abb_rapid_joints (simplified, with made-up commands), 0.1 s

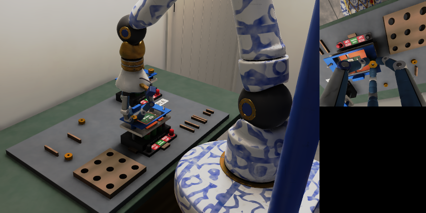R joints 20 15 28 125 -10 42 -29, 415 30 125, 0 0 -100, 73 68 0, 18, tips 0 -17 146, 15 8 146, -14 9 146. Torso joints 515. Base. Camera -161 666 630, 53 -70 -48, -79 -61 2
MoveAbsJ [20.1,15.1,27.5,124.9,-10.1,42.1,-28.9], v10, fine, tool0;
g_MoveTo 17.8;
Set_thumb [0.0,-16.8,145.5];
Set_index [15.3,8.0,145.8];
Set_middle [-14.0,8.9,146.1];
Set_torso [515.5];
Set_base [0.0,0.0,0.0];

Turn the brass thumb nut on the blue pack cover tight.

MoveAbsJ [15.7,14.7,22.4,124.7,-8.0,42.1,-5.6], v300, fine, tool0;
g_MoveTo 2.9;
Set_thumb [0.0,-10.9,142.7];
Set_index [6.6,4.2,141.7];
Set_middle [-4.9,1.9,141.2];
Set_base [-0.1,0.0,0.0];
